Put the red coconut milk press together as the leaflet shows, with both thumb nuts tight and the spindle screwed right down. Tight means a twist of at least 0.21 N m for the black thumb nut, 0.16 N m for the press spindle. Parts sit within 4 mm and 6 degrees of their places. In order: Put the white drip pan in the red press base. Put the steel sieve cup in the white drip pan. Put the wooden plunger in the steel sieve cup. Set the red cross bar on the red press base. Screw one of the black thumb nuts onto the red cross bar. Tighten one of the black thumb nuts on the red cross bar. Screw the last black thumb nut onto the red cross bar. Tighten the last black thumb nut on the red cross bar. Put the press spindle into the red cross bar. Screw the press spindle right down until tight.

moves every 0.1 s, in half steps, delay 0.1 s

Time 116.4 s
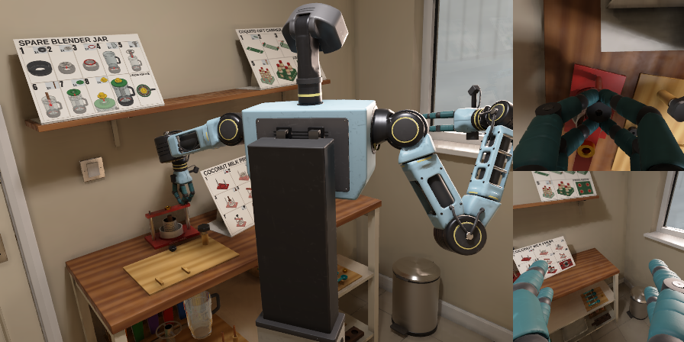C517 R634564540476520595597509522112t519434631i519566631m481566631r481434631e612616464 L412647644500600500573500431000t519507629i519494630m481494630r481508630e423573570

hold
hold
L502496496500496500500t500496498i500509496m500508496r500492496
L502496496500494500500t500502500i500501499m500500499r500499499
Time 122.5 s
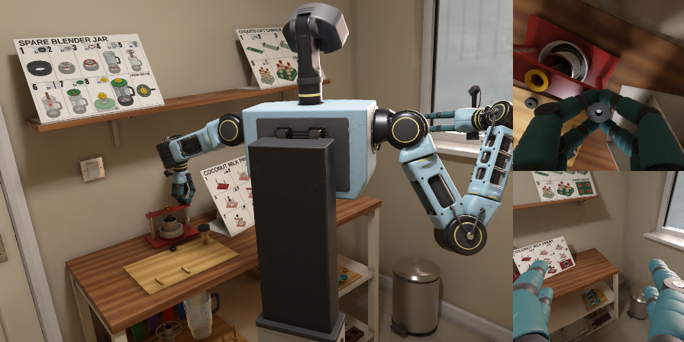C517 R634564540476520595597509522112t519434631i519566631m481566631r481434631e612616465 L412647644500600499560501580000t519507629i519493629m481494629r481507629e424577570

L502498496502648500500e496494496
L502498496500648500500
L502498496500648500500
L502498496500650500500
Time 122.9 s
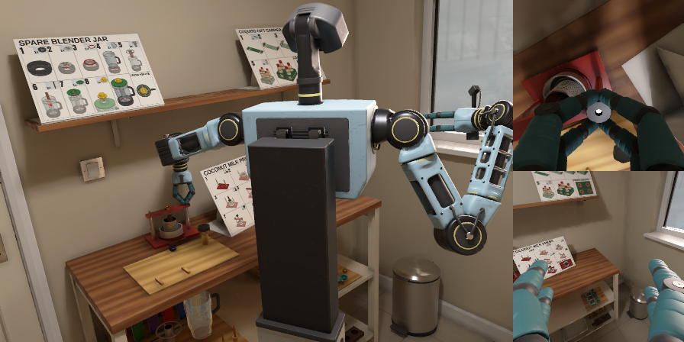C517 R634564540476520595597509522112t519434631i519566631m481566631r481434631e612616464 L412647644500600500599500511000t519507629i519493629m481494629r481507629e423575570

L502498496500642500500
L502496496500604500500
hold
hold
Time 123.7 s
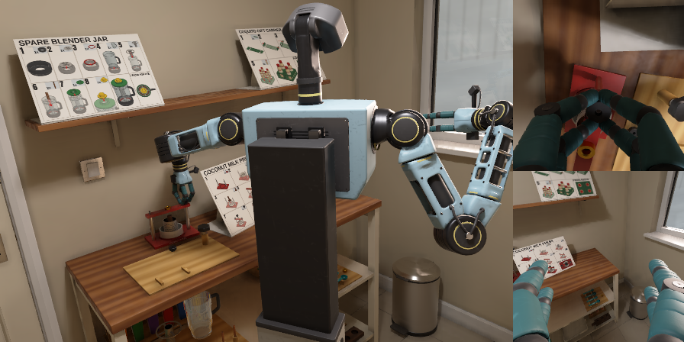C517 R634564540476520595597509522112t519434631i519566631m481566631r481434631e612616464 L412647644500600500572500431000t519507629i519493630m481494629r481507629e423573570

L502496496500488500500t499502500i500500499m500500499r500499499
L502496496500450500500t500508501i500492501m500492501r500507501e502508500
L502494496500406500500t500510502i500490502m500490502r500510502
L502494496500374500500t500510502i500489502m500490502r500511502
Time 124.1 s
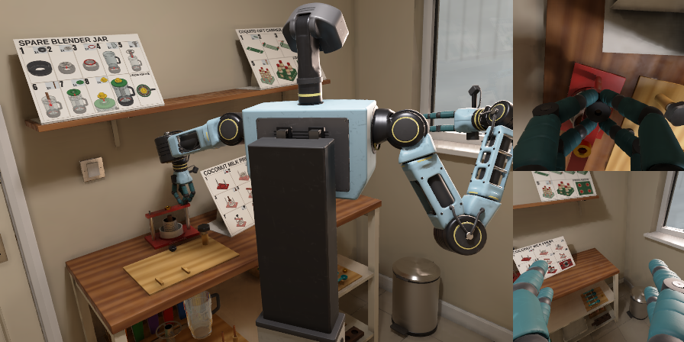C517 R634564540476520595597509522112t519434631i519566631m481566631r481434631e612616464 L412647644500600500581500441004t519511630i519491630m481490630r481509630e423573570

L500494498500358500500t500505501i500490501r500509501
L500496498500354500500i500494500m500497500r500503500e504512500
L500498498500352500500i500499500
L500500498500352500500i500502500m500501500r500499500
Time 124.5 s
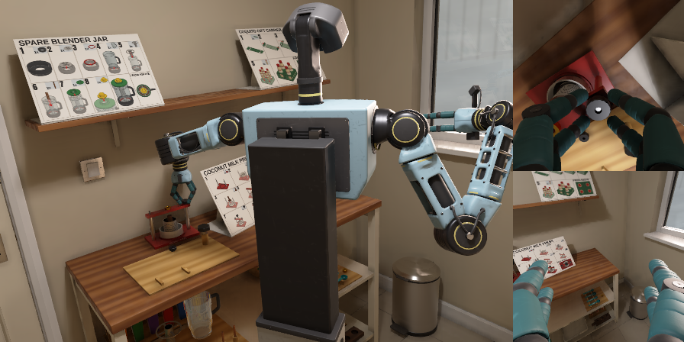C517 R634564540476520595597509522112t519434631i519566631m481566631r481434631e612616464 L412646644500600500599500514021t519518631i519480631m481482631r481519631e423575570

L502498498500350500500
L502498498500350502500e502512498
L502498498500352502500
L502498498500352500500
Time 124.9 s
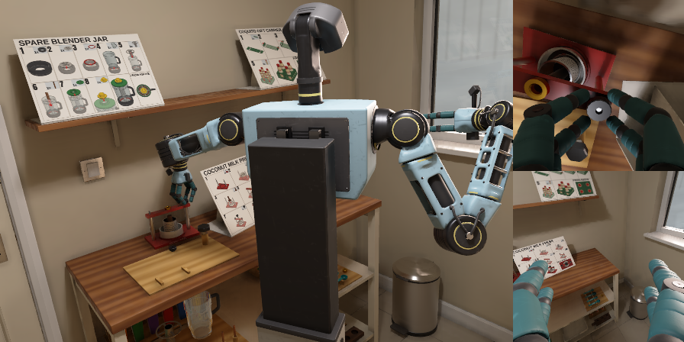C517 R634564540476520595597509522112t519434631i519566631m481566631r481434631e611616464 L412646644500600500556500583019t519518631i519482631m481483631r481518631e424576570

L500498498500352500500
L500498498500352500500e506514498
L500498498500352500500
L502498496500352500500
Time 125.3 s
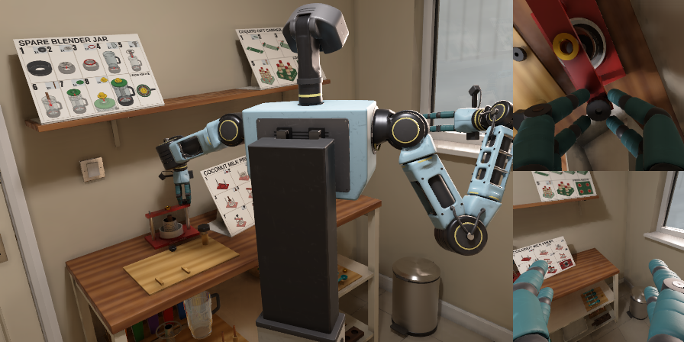C517 R634564540476520595597509522112t519434631i519566631m481566631r481434631e612616465 L412646644500600500478500597019t519518631i519482631m481483631r481518631e424578570

L502498496500350500500e506518500
L502498496500350500500
L502498498500350500500
L502498498500352500500
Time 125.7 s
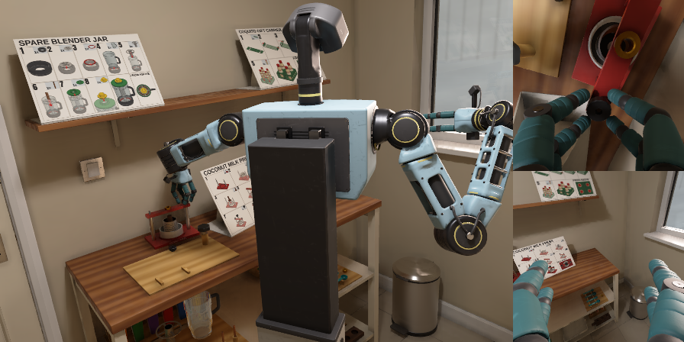C517 R634564540476520595597509522112t519434631i519566631m481566631r481434631e612616464 L412646644500600500413500549019t519518631i519482631m481483631r481518631e425581569

L500498498500352500500e510520501
L500498498500352500500
L500500498500352500500
L502502496500352500500
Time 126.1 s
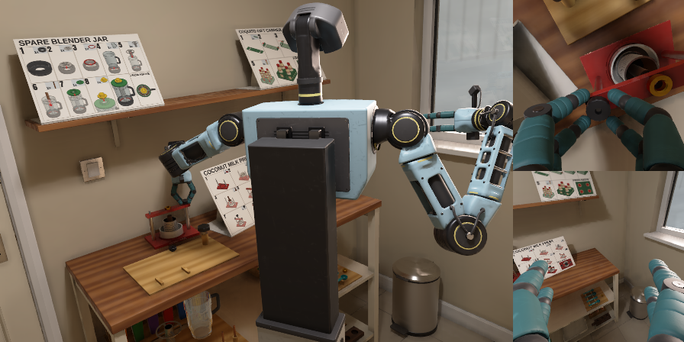C517 R634564540476520595597509522112t519434631i519566631m481566631r481434631e612616464 L412646644500600500405500469019t519518631i519482631m481483631r481518631e426584569

L502502498500358500500
L502502496500396500500e512520501
hold
hold
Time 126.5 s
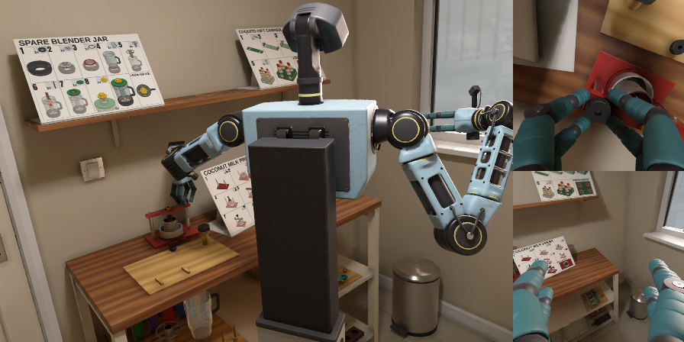C517 R634564540476520595597509522112t519434631i519566631m481566631r481434631e612616464 L412647644500600500448500415019t519518631i519482631m481483631r481518631e428587569

L500498498
hold
hold
L500498498500502500500t500495500i500505500m500506500r500495500
L502498498500504500500
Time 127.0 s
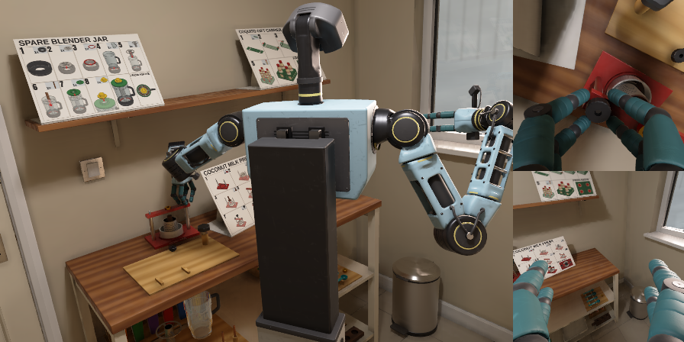C517 R634564540476520595597509522112t519434631i519566631m481566631r481434631e611616464 L412647644500600500453500412019t519518631i519482631m481483631r481518631e429588569

L502498498500506500500t500495500i500505500m500506500r500495500
L502496498500514500500t500495500i500505500m500504500r500495500
L500496498500550500500t500498499i500504499m500504498r500496499
L500498496500592500500t500495498i500508497m500509496r500492497
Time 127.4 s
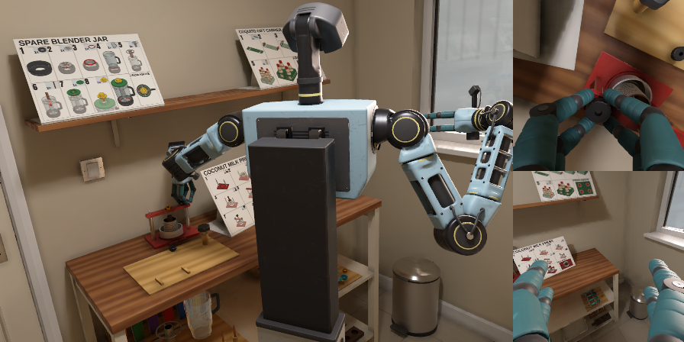C517 R634564540476520595597509522112t519434631i519566631m481566631r481434631e611616464 L412647644500600500450500414008t519512631i519488631m481488632r481513631e429587569

L500498496500626500500t500492496i500513494m500515493r500486494
L502498496500642500500t500492497
L502496496500646500500e490484499
L502496496500648500500m500510496
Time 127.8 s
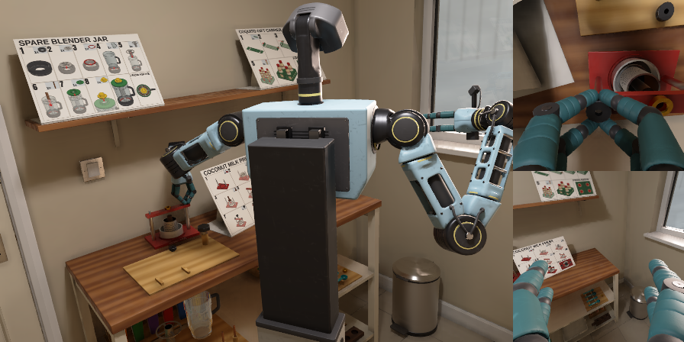C517 R634564541476520595597509522112t519434631i519566631m481566631r481434631e611616464 L412647644500600500410500456000t519507629i519492630m481494630r481508630e427585569

L502496496500648500500
L500496496500648500500
L500496496500648500500
L500496496500648500500e494486502
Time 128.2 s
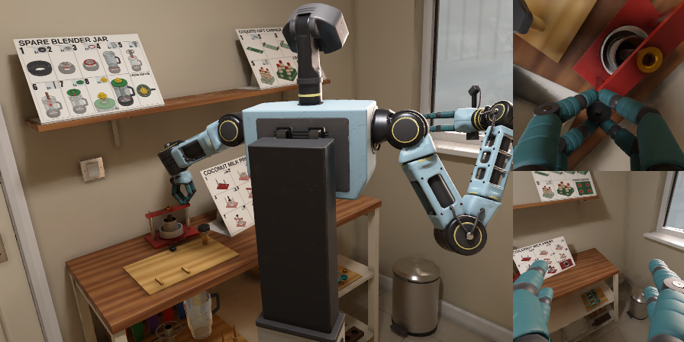C517 R634564540476520595597509522112t519434631i519566631m481566631r481434631e612616464 L412647644500600500406500535000t519507629i519493629m481494630r481508630e426582569

L500496496500648500500
L500496496500648500500
L500496498500648500500
L500496498500648500500
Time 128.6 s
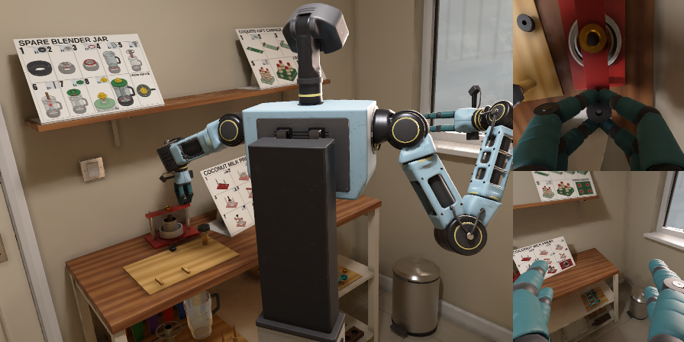C517 R634564540476520595597509522112t519434631i519566631m481566631r481434631e612616464 L412647644500600500462500593000t519507629i519493629m481494630r481508630e425579569

L502496498500648500500e498490502
L502496498500648500500
L502496498500648500500
L502496498502648498500
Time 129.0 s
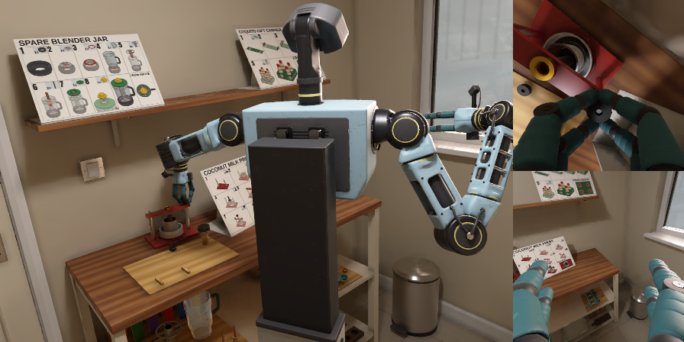C517 R634564540476520595597509522112t519434631i519566631m481566631r481434631e612616465 L412647644500600499542501591000t519507629i519493629m481494630r481508630e424577570

L502496496502648498500
L502494496500648500500e496492500
L502496496500648500500
L502496498500648500500
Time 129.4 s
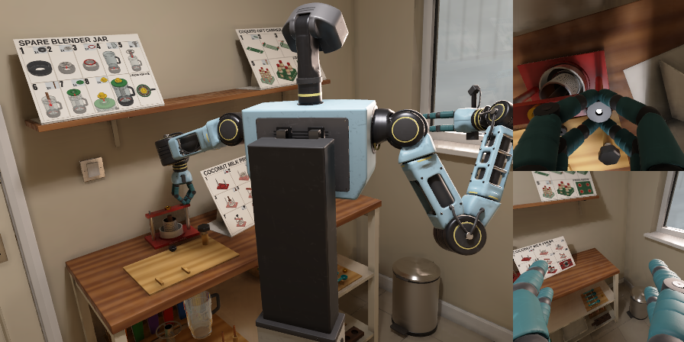C517 R634564540476520595597509522112t519434631i519566631m481566631r481434631e611616464 L411647644500600500595500531000t519507629i519493629m481494630r481508630e423575570

L502496496500648500500
L502494496500642500500
L502494496500604500500
hold
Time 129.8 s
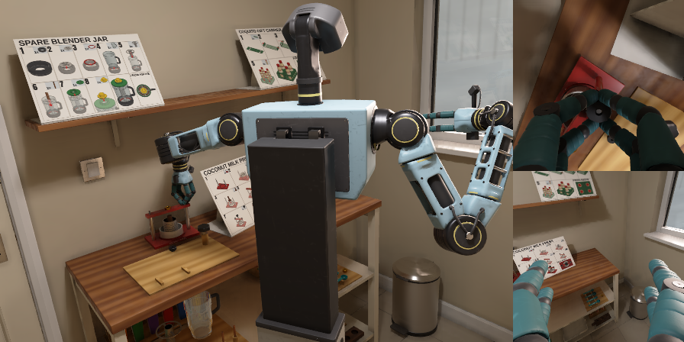C517 R634564540476520595597509522112t519434631i519566631m481566631r481434631e612616464 L412647644499600500588500452000t519506629i519493630m481494630r481508630e423574570

hold
Lt499499500i500506498m500506498r500494498
Lt499498499m500507497r500493497
Lt499497499i500508497m500508496r500492497
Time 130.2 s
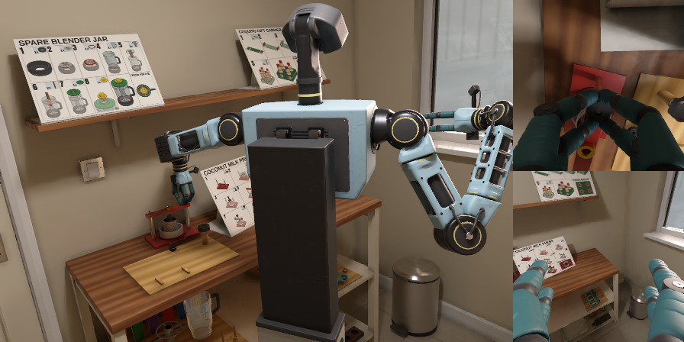C517 R634564540476520595597509522112t519434631i519566631m481566631r481434631e612616464 L412647644500600500573500431000t519507629i519492630m481494630r481508630e423573571

L502496496t500498499i500507497m500507497r500493497
L502496496502498500500t500503500i500500499m500500499r500500499
L502494496502472500500t500508501i500493500m500492500r500507500e500508498
L502492496500430500500t499510502i500491501m500489501r500509501
L502492496500390500500t499510502i500490501m500489501r500510501
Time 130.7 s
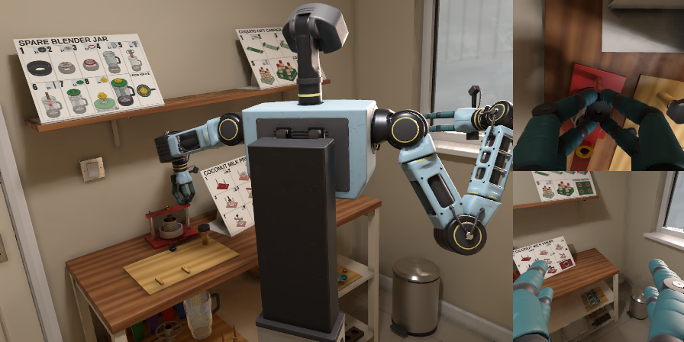C517 R634564540476520595597509522112t519434631i519566631m481566631r481434631e612616464 L412647644500600500577500437005t519511630i519490630m481490630r481511630e423573570

L502496496500368500500t499505501i500493501m500492501r500506501
L502498498500360500500t500501500i500497500m500497500r500502500
L500498498500358500500e502508500
L500498498500356500500i500501500m500501500
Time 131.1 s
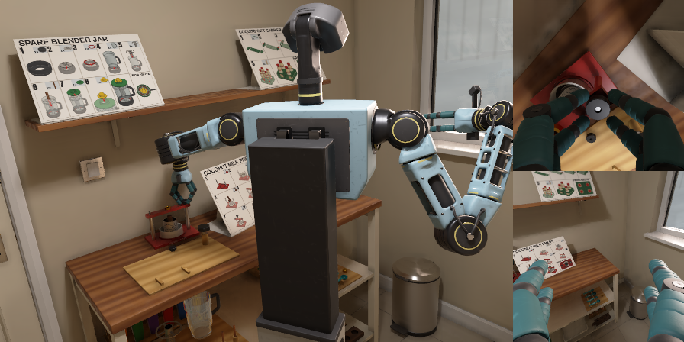C517 R634564540476520595597509522112t519434631i519566631m481566631r481434631e612616464 L412646644500600500600500502020t518518631i519482631m481482631r481518631e423574570

L500498498500356500500
L502498498500356500500e504514498
L502498498500356500500
L502498498500356502500
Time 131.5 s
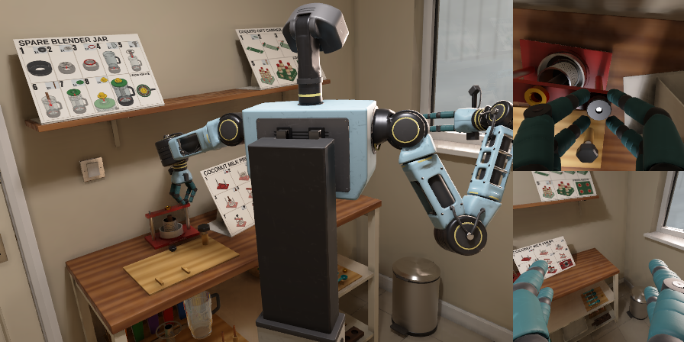C517 R634564540476520595597509522112t519434631i519566631m481566631r481434631e612616464 L412646644501600500568500573019t519517631i519483631m481482631r481517631e423576570

L502498498500354502500
L502498498500354500500e504514498
L500498496500356500500
L500498498500356500500
